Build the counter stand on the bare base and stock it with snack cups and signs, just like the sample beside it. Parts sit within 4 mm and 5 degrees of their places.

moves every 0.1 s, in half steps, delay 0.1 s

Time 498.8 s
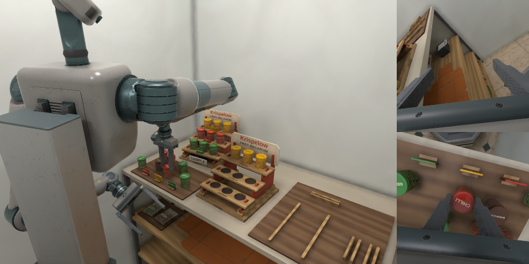C523 R454676549500600500420500560047e523568518 L447694472577544453436550442128e344653437

R499496497
R499484497500500500495
R501466496
R513440491
R531420482500498500500
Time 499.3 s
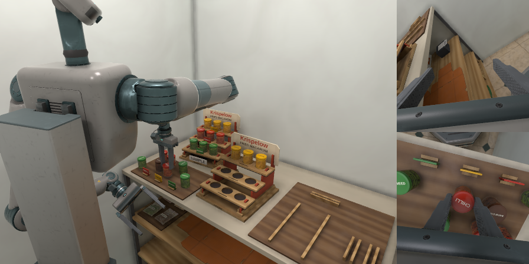C523 R455671549500600500420500560047e524565518 L447694472577544453436550442128e344653437

R558416470500496500500
R580422458500494500500e579436449
R600440447498492499500e589442435 Le501498503
R608452443498492499500e590450425
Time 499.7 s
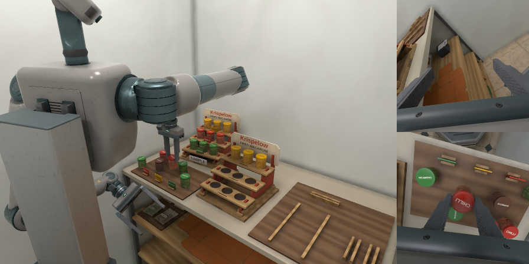C523 R467658543500600501418499557047e537554510 L447694472577544453436550442128e344652437

R613466441498492499500e591462415
R613470441500492500500
R614474441498492499500
R613474441499492497500
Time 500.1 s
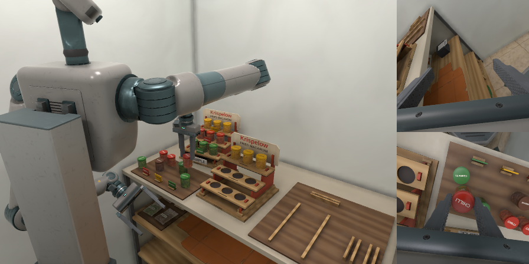C523 R487653532499600500415499553047e553548494 L447694472577544453436550442128e344653437

R614474441499492497500
R613476441501492498500e570478383
R613476441500492500500e562476379
R613476441500492500500
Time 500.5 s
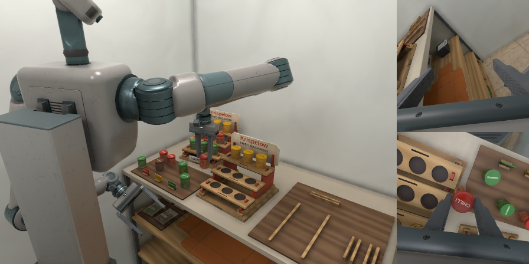C523 R507649522500600500413499549047e566544473 L447694472577544453436550442128e344653437

R613474441498492499500
R613476441499492497500
R612476442499492497500e537516365
R612478442501492498500e529518365
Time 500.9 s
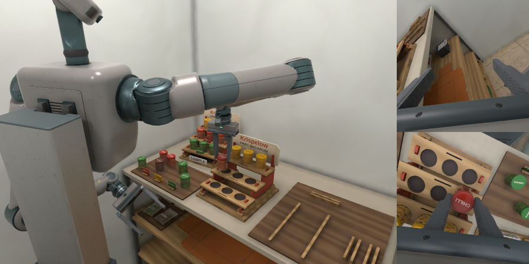C523 R527645512499600500410499544047e574543450 L447694472577544453436550442128e344653437

R613486441501492498500
R610498442501492498500
R595516450499494497500
R575534460499494497500
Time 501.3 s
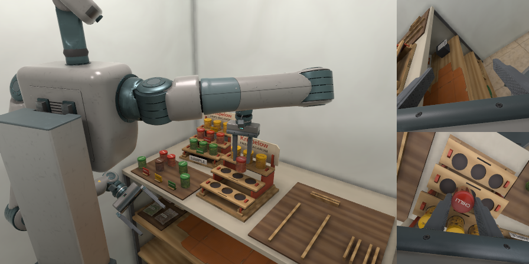C523 R546644502499600501408499540047e577547429 L447694472577544453436550442128e344653437

R545542476
R520540489
R503526497
R499510497500500500500
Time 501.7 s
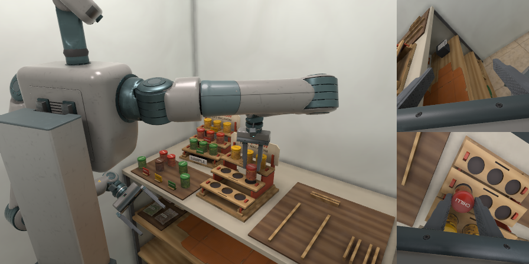C523 R552651500500600500408500539047e577550426 L447694472577544453436550442128e344653437

hold
hold
hold
hold
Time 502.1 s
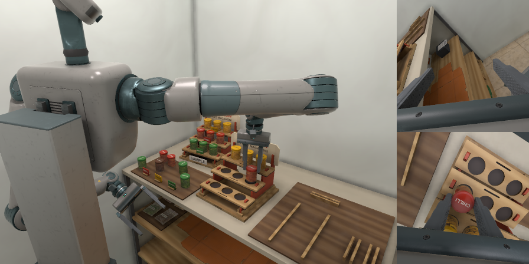C523 R553652499500600500408500539047e577550425 L447694472577544453436550442128e343653437

hold
R496498501
R494498500
hold
R496496501
hold
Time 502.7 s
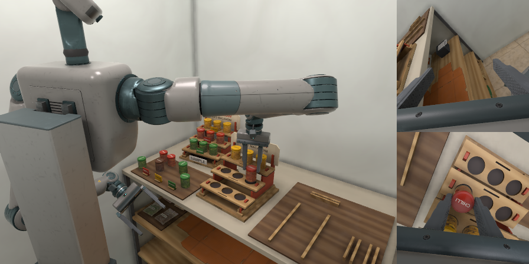C523 R552652500500600500408500539047e577550426 L447694472577544453436550442128e344653437

hold
hold
R496500499
R496504499
R497506497
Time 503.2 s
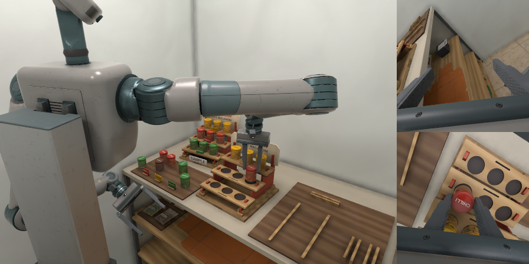C523 R552652500500600500408500539047e577550426 L447694472577544453436550442128e344653437

R497508497
R496508499e501512498
R496508499
R498508499
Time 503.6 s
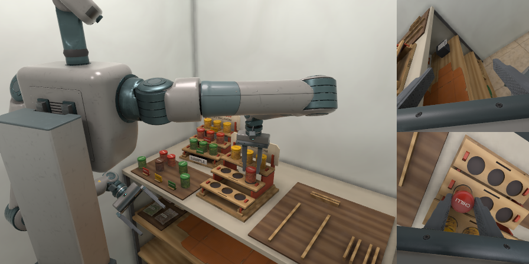C523 R552654500500600500408500539047e577552426 L447694472577544453436550442128e343654437

R498508499
R498508499
hold
hold
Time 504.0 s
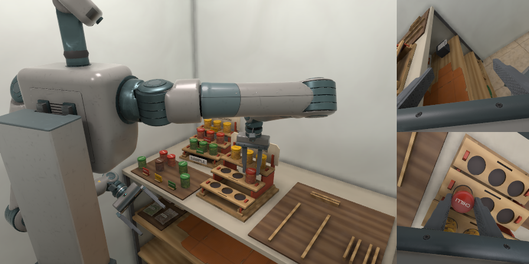C523 R552655500500600500408500539047e577552427 L447694472577544453436550442128e343654437

R496498499
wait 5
R497496497500500500511
R499494497
R499490497
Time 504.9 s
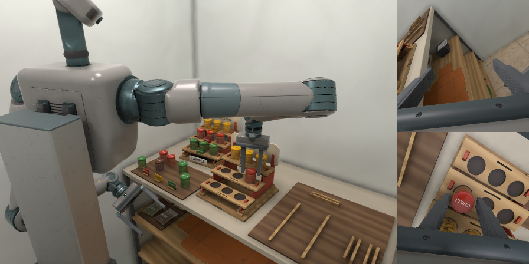C523 R552655500500600500408500539058e577552427 L447694472577544453436550442128e343654437

R498486499
R496474499
R493462502
R481454513500502500500
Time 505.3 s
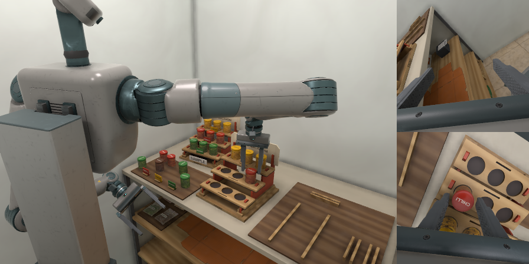C523 R552652500500600500408500539058e577551425 L447694472577544453436550442128e343654437

R465458527500506500500
R435472549500510500500
R412488569500514500500e493484605
R396502581500516500500
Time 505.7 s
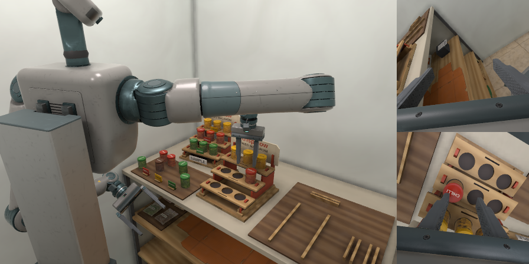C523 R543646507500600500410500543058e576549435 L447694472577544453436550442128e343654437

R392512584500516500500
R390516583500516500500
R392518584500516500500e462508635
R391518583502516501500e452510636
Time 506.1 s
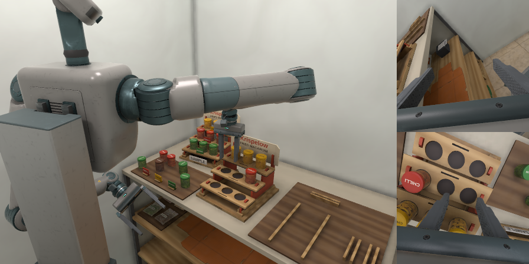C523 R525649522500600500415500552058e572549459 L447694472577544453436550442128e343653437

R391518583502516501500e445512632
R391518583502516501500e438520625
R392518584500516500500e433522622
R392520584500516500500e427520616
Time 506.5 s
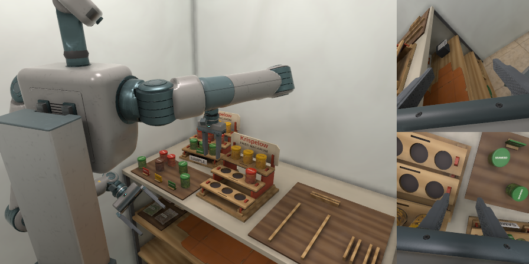C523 R507653537500600500420501560058e561552482 L447694472577544453436550442128e343654437

R392520584502516501500
R391518583502516501500
R391518583502516501500
R392518584502516501500
